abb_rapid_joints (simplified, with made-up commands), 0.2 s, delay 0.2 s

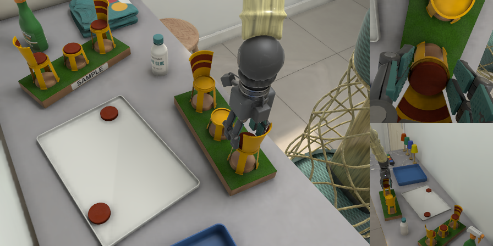R joints 135 3 33 118 132 34 155, 597 20 140, -1 0 -100, -100 -1 1, 58. Torso joints 741. Base. Camera 942 434 797, -26 -58 -77, -91 41 0
MoveAbsJ [135.3,3.2,33.0,117.5,131.8,34.2,155.3], v10, fine, tool0;
g_MoveTo 57.8;
Set_torso [740.7];
Set_base [0.0,0.0,0.0];

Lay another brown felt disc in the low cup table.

MoveAbsJ [136.3,4.1,33.9,117.7,132.5,35.6,154.8], v60, fine, tool0;
